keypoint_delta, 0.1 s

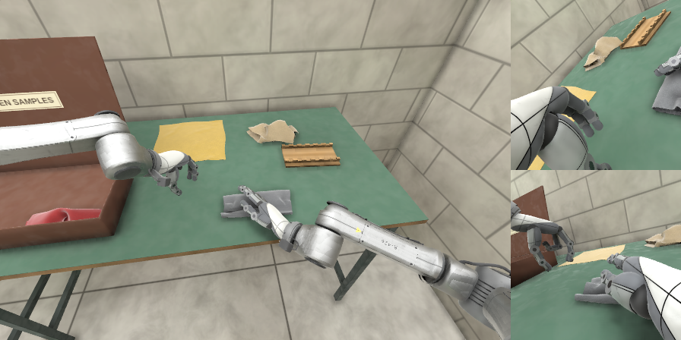R -42 551 354, -81 58 4, -14 -26 96, 40, tips 30 104 101, 29 155 105, 5 166 110, -18 157 105. L -209 494 461, 3 100 8, -39 9 -91, 46, tips 14 -20 134, 26 -82 135, 7 -82 135, -11 -43 71. Base. Camera 1373, 0 69 73, 100 0 0

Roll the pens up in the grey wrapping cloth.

R499502510500500495499498504t500500500i500501499m500500500r498498502 L500500500t500500500i500501500r500500500 B500500500
